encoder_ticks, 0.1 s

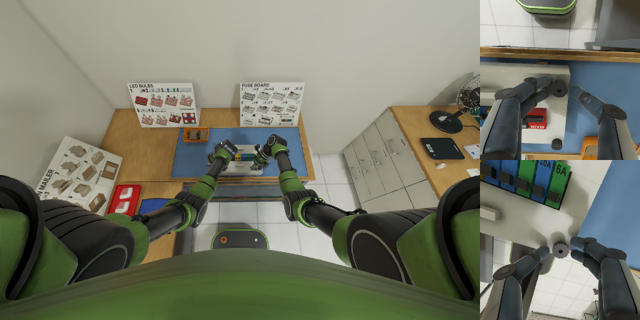R joints -5 17 60 37 -91 65, 523 -117 94, 2 -1 -100, 43 -90 1, 32, tips 0 -25 145, 12 24 146, -12 24 146. L joints -21 16 61 -37 -90 -67, 522 127 92, 1 -1 -100, 4 100 -1, 31, tips 0 25 145, 12 -24 147, -12 -24 147. Torso joints 841. Base. Head 0 63. Camera 98 -1 1027, 45 0 -89, 0 -100 0
1990,2237,2731,2464,1009,2792,32,0,-25,145,12,24,146,-12,24,146,1815,2229,2739,1622,1022,1283,31,0,25,145,12,-24,147,-12,-24,147,841,0,0,2048,2048,2764

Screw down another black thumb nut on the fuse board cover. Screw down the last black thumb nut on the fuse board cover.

1954,2323,2603,2304,847,2439,31,0,-24,145,12,24,146,-12,23,147,1848,2319,2605,1776,852,1635,31,0,25,145,12,-23,147,-12,-24,147,841,0,0,2048,2049,2763
